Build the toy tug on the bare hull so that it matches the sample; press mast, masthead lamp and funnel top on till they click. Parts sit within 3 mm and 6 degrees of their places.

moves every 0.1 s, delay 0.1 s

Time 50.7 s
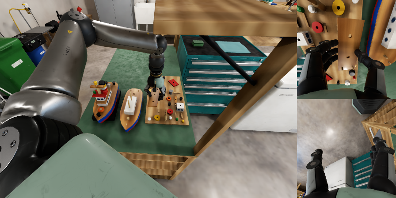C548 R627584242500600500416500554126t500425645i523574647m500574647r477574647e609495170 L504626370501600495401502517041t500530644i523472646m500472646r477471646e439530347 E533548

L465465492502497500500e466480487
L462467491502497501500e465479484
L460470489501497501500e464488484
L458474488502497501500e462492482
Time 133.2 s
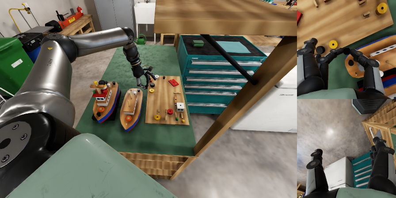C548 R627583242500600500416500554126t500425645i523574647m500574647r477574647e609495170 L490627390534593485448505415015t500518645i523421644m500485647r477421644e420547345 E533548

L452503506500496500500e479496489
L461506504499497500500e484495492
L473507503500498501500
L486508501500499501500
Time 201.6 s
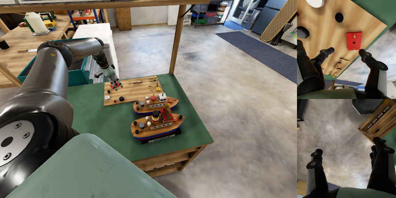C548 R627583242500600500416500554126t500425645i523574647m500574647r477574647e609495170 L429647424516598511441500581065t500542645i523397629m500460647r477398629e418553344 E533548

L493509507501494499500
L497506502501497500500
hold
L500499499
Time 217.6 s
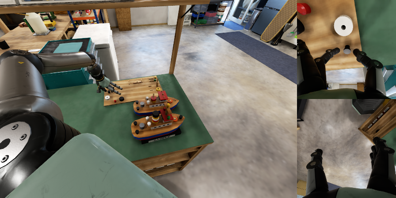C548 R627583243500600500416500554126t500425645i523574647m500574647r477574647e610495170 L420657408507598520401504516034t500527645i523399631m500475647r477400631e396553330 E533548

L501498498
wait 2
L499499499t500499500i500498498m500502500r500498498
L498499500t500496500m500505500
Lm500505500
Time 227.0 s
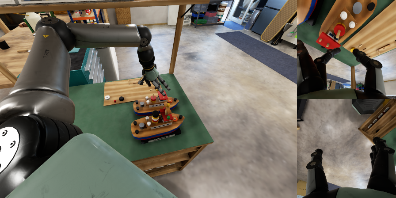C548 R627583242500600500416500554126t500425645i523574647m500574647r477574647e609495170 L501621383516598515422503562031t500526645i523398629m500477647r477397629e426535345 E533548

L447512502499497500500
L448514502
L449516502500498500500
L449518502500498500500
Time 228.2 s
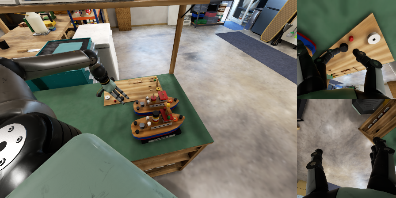C548 R627583243500600500416500554126t500425645i523574647m500574647r477574647e610495171 L438649385515598515417505555031t500526645i523398629m500477647r477397629e385554320 E533548

L495508499
L498503499
hold
hold
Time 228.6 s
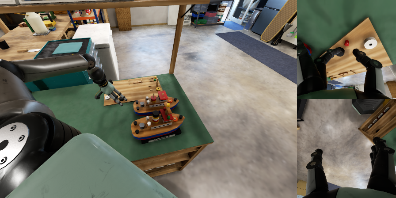C548 R627583243500600500416500554126t500425645i523574647m500574647r477574647e609495171 L436651385515598515417504555031t500526645i523398629m500477647r477397629e385554319 E533548

hold
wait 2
L502499498
hold
hold
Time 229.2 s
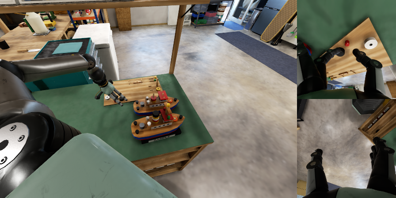C548 R627583243500600500416500554126t500425645i523574647m500574647r477574647e609495171 L437651385515598515417504555031t500526645i523398629m500477647r477397629e385554319 E533548

hold
L501502499t500499500m500502500
L501505499m500501500
L500508498
L500510498499500500500t500499500
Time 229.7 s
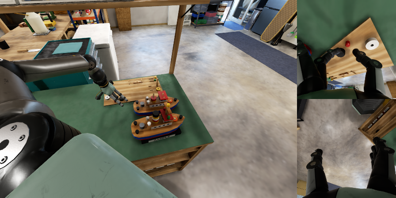C548 R627583243500600500416500554126t500425645i523574647m500574647r477574647e609495171 L437652385515598515417504555030t500525645i523398629m500478647r477397629e385554320 E533548

L500510499
L500509499
L500506499
L500504498
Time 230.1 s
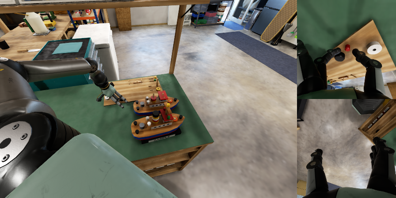C548 R627583243500600500416500554126t500425645i523574647m500574647r477574647e609495171 L437657385515598514417505555029t500524645i523398629m500478647r477397629e387554321 E533548

hold
L500500499
hold
hold
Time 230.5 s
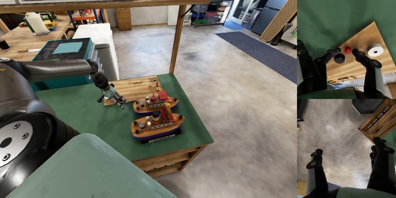C548 R627583243500600500416500554126t500425645i523574647m500574647r477574647e609495171 L437658385515598514417505555029t500524645i523398629m500478647r477397629e387555322 E533548

hold
L499498500t500497500m500504500
Lt500495500m500506500
hold
Lt500495500m500506500
Lt500495500m500506500
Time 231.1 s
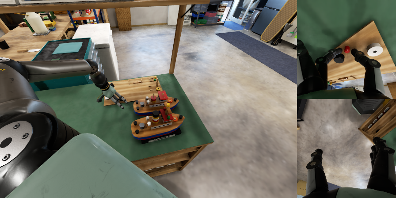C548 R627583243500600500416500554126t500425645i523574647m500574647r477574647e609495171 L437658385515598514417505555020t500520645i523398629m500483647r477397629e387555322 E533548

Lt500495500m500506500
Lt500495500m500506499
Lt500499500m500503499
Lt500497499i500501501m500507497r500502502
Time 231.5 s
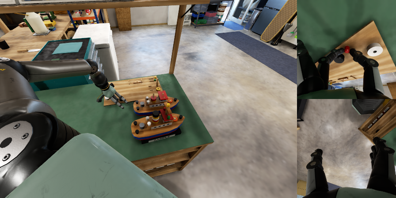C548 R627583243500600500416500554126t500425645i523574647m500574647r477574647e609495171 L437658385515598514417505555012t500517645i523398629m500487647r477397629e387555322 E533548

Lt500493497i500505504m500512495r500506505
Li500508506m500512495
L500497499t500492497i500507505m500512495r500506505
L500490499i500506505r500506505
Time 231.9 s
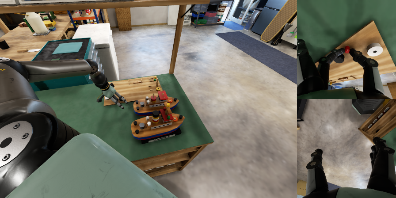C548 R627583243500600500416500554126t500425645i523574647m500574647r477574647e609495171 L437658385515598514417505555010t500516645i523404634m500488647r477402633e387555322 E533548

L502481500i500507504r500506505
L510472503500498500500i500507504r500507505
L520465508500497500500i500507504
L531465512500496500500i500507504
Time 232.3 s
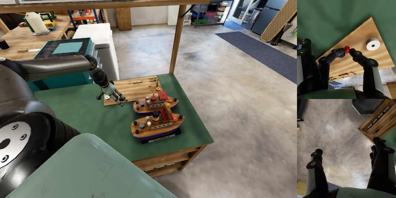C548 R627583243500600500416500554126t500425645i523574647m500574647r477574647e610495171 L438651386515598514416505554010t500516645i523411639m500488647r477408638e386554321 E533548

L538468513500495500500i500507504r500503502e522486521
L542472512500495500500i500507504r500503502
L543475511500494500500
L545478507500494500500
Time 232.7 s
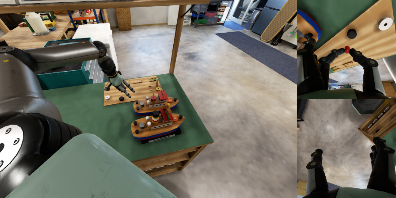C548 R627583243500600500416500554126t500425645i523574647m500574647r477574647e609495170 L456636393514598516412505547010t500516645i523419644m500488647r477413641e398547332 E533548

L546479505500494500500
L546481502500494500500
L548482499500494500500
L548485495500494500500e538488517
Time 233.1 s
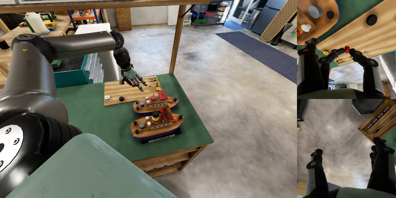C548 R627583243500600500416500554126t500425645i523574647m500574647r477574647e609495170 L474628395513598517408505540010t500516645i523421645m500488647r477414642e409544339 E533548

L549486492501494499500e537486514
L548487489501493499500
L547489485500493500500e542486511
L546493482500494500500e541485508
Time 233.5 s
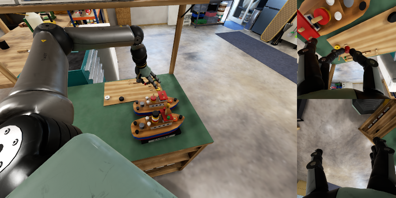C548 R627583242500600500416500554126t500425645i523574647m500574647r477574647e609495170 L498622392511598519404505529010t500516645i523421645m500488647r477414642e429537346 E533548

L544495481500495500500
L537500481500495500500
L527504485500496499500e527493502
L514507490e517492500
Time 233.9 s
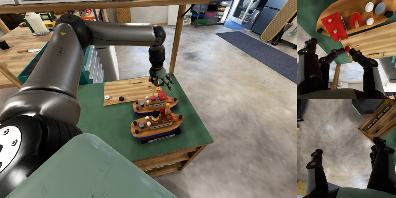C548 R627583242500600500416500554126t500425645i523574647m500574647r477574647e609495170 L514620385509598520402504521010t500516645i523421645m500488647r477414642e441534348 E533548

L505505495e510500501
L500503498e504503501
L499501500
L499500500500500500500
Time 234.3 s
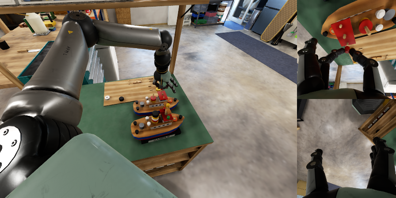C548 R627583242500600500416500554126t500425645i523574647m500574647r477574647e609495170 L518623383509598520402505520010t500516645i523421645m500488647r477414642e445533348 E533548

hold
hold
L499501499
L499504499499500501500
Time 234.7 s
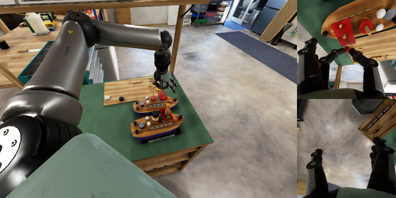C548 R627583242500600500416500554126t500425645i523574647m500574647r477574647e609495170 L518623383509598520402505520010t500516645i523421645m500488647r477414642e445533348 E533548

L499505500
L500505500
L500505499
L499505499
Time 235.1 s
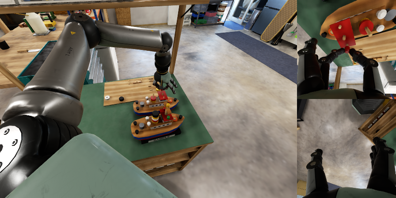C548 R627583242500600500416500554126t500425645i523574647m500574647r477574647e609495170 L518626383508598519402504520010t500516645i523421645m500488647r477414642e446534348 E533548

L498504499
L498505499
L499505499
L500504500
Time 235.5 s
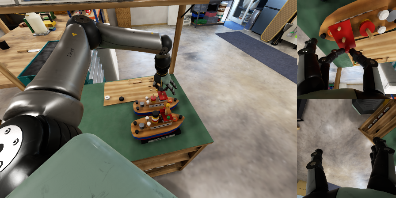C548 R627583242500600500416500554126t500425645i523574647m500574647r477574647e609495170 L518628383508598519402504520010t500516645i523421645m500488647r477414642e447535349 E533548

L500502499
hold
L499500499
hold
